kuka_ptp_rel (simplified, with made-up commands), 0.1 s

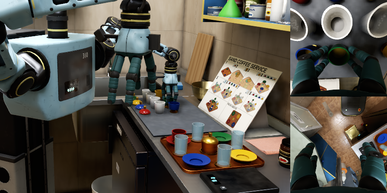R joints 149 52 -123 99 125 -102 -50, 423 -265 334, 0 0 -100, 0 100 0, 112, tips 19 -66 131, 19 66 131, -19 66 131, -19 -66 131. L joints 54 116 -83 85 -71 66 89, 214 677 50, 0 0 -100, -55 83 0, 46, tips 19 30 131, 19 -31 131, -19 -33 132, -19 32 131. Torso joints 735. Base. Camera 709 -939 526, -35 90 -27, 93 37 3

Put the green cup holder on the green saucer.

L: PTP_REL {A1 -0.01, A2 -0.04, A3 0.00, A4 -0.05, A5 0.02, A6 0.00, A7 -0.03}
L: GRIP(36.6)
L: SET_thumb({thumb_x 0.0, thumb_y -1.4, thumb_z 0.0})
L: SET_index({index_x 0.0, index_y 1.4, index_z 0.0})
L: SET_middle({middle_x 0.0, middle_y 1.3, middle_z 0.0})
L: SET_ring({ring_x 0.0, ring_y -1.4, ring_z 0.0})
